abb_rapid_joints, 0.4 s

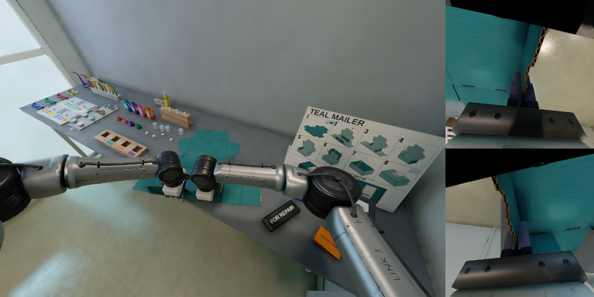R joints 82 9 -93 88 82 -86 -2, 498 53 803, 0 0 -100, 99 -14 0, 2. L joints 101 34 -119 103 94 -66 -32, 513 164 804, 0 0 -100, -99 14 0, 2. Torso joints 202. Head 0 47. Camera 240 0 1351, 68 0 -73, 0 -100 0
T_ROB_R: MoveAbsJ [82.1,8.7,-93.2,88.3,82.2,-85.5,-2.0], vmax, fine, tool0;
T_ROB_R: g_MoveTo 2.2;
T_ROB_L: MoveAbsJ [101.3,34.3,-119.3,103.2,94.4,-65.8,-32.3], vmax, fine, tool0;
T_ROB_L: g_MoveTo 2.1;
Set_torso [202.1];
Set_head [-0.1,47.0];

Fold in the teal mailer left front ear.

T_ROB_R: MoveAbsJ [82.1,8.7,-93.2,88.4,82.3,-85.5,-2.2], vmax, fine, tool0;
T_ROB_R: g_MoveTo 0.3;
T_ROB_L: MoveAbsJ [101.2,34.3,-119.3,103.3,94.2,-65.7,-32.3], vmax, fine, tool0;
T_ROB_L: g_MoveTo 42.1;
Set_head [0.1,47.0];
